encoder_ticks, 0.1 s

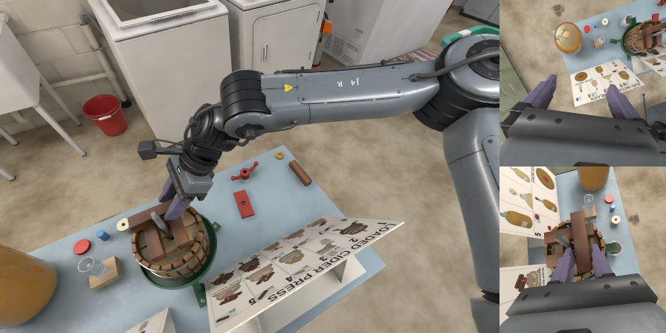R joints 113 33 -109 103 -40 26 -96, 502 6 271, 1 61 -79, 100 -1 0, 35. L joints 168 7 135 78 77 74 4, 434 442 563, 18 -11 -98, -48 -88 1, 94. Torso joints 640. Base. Head -29 53. Camera 225 -35 705, 53 -29 -80, -48 -88 0
3336,2419,809,3216,1591,2349,960,35,3962,2122,3582,2934,2929,2886,2090,94,640,0,0,2048,1723,2651

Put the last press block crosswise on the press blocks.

3343,2425,811,3218,1585,2357,960,40,3962,2122,3582,2935,2929,2885,2089,94,640,0,0,2048,1724,2651
